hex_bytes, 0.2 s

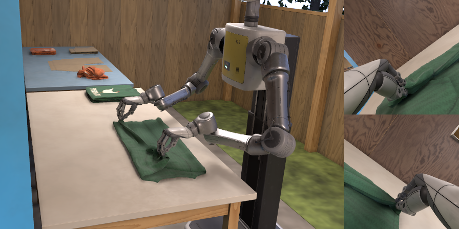R -233 707 2013, -46 87 -17, -81 -49 -30, 0, tips 17 43 134, 25 54 136, 5 53 136, -11 51 132. L -8 697 1575, -46 87 -17, 82 49 30, 0, tips 17 -41 135, 26 -54 136, 9 -55 136, -11 -51 132. Base. Camera 749, 2 32 95, 100 -5 0

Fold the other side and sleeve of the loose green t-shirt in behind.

80A7F580C800800800FFF80080080080080080080080080080080080080781E81B800800800FFF800800800800800800800800800800800800800800800
